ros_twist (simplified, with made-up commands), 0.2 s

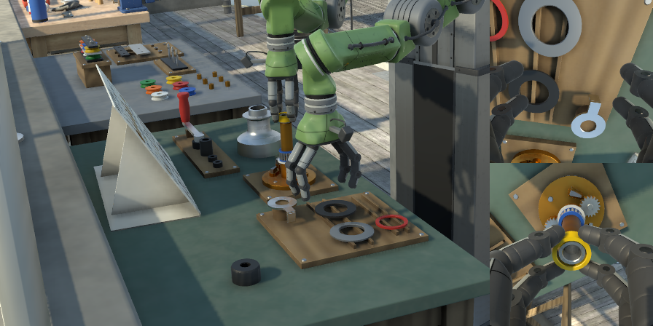R 445 8 170, 0 0 -100, -74 -67 0, 11, tips 19 -13 146, 18 14 146, -18 15 146, -18 -14 145. L 574 271 110, 0 0 -100, 98 -18 0, 87, tips 19 52 146, 18 -52 147, -18 -52 147, -18 51 147. Base. Camera 1532 1339 686, -55 -76 -34, -79 61 -7

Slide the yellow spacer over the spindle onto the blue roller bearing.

right_twist: {linear: {x: 0.000, y: -0.001, z: -0.130}, angular: {x: 0.00, y: 0.00, z: 0.00}}
right_gripper: {position: 0.000}
right_thumb: {thumb_x: 0.000, thumb_y: 0.000, thumb_z: 0.000}
right_index: {index_x: 0.000, index_y: 0.000, index_z: 0.000}
right_middle: {middle_x: 0.000, middle_y: 0.000, middle_z: 0.000}
right_ring: {ring_x: 0.000, ring_y: 0.000, ring_z: 0.000}
left_twist: {linear: {x: 0.000, y: 0.000, z: 0.000}, angular: {x: 0.00, y: 0.00, z: 0.00}}
left_gripper: {position: 0.087}
left_thumb: {thumb_x: 0.000, thumb_y: 0.000, thumb_z: 0.000}
left_index: {index_x: 0.000, index_y: 0.000, index_z: 0.000}
left_middle: {middle_x: 0.000, middle_y: 0.000, middle_z: 0.000}
left_ring: {ring_x: 0.000, ring_y: 0.000, ring_z: 0.000}
cmd_vel: {linear: {x: 0.000, y: 0.000}, angular: {z: 0.00}}
